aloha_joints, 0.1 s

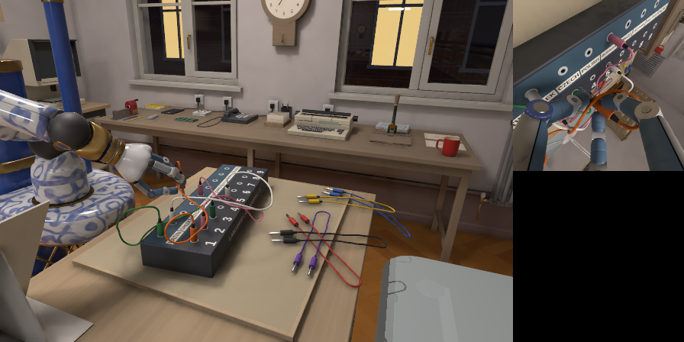R joints 94 54 93 136 -14 21 -57, 454 53 157, 45 67 -58, 32 49 81, 17, tips 0 -21 147, 13 6 146, -12 7 146. Torso joints 507. Base. Camera 982 -508 478, -45 81 -36, 87 49 1
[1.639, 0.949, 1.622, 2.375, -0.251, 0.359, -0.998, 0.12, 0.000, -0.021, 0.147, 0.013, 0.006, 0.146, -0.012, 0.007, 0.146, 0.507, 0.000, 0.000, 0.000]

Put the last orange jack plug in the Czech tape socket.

[1.610, 0.958, 1.564, 2.388, -0.272, 0.317, -1.011, 0.01, 0.000, -0.021, 0.147, 0.005, 0.006, 0.143, -0.005, 0.006, 0.143, 0.507, 0.000, 0.000, 0.000]
